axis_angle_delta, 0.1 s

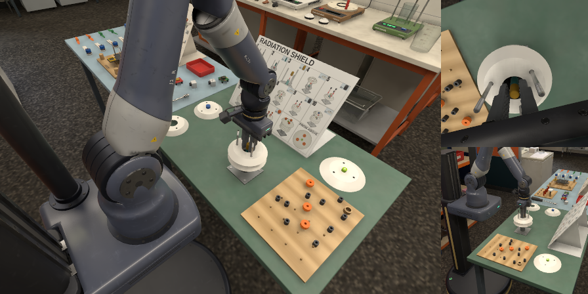R 410 2 116, -1 -1 -100, 1 100 -1, 18. Base. Camera 11 -330 644, 45 52 -72, 77 -64 2

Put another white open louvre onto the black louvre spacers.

position: 0.0 0.0 -0.6; rotation: -0.07 -1.00 -0.05 0.1; gripper: 2.2
base: 0.0 0.0 0.0
